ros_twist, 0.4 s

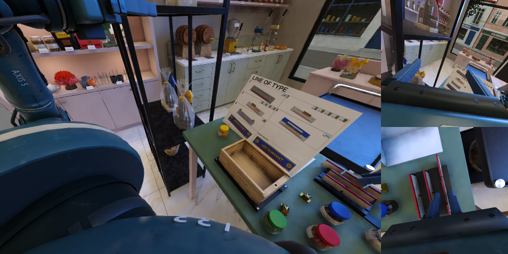R 649 -286 61, 15 36 -92, 92 -39 0, 20. L 300 381 494, 99 10 -7, 11 -99 8, 110. Base. Head 39 40. Camera 96 53 484, 60 48 -65, 63 -78 0

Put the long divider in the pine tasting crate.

right_twist: {linear: {x: 0.011, y: 0.024, z: -0.061}, angular: {x: 0.00, y: 0.00, z: 0.01}}
right_gripper: {position: 0.020}
left_twist: {linear: {x: 0.000, y: 0.000, z: 0.000}, angular: {x: 0.00, y: 0.00, z: 0.00}}
left_gripper: {position: 0.110}
cmd_vel: {linear: {x: 0.000, y: 0.000}, angular: {z: 0.000}}
head: {pan: 0.00, tilt: 0.00}
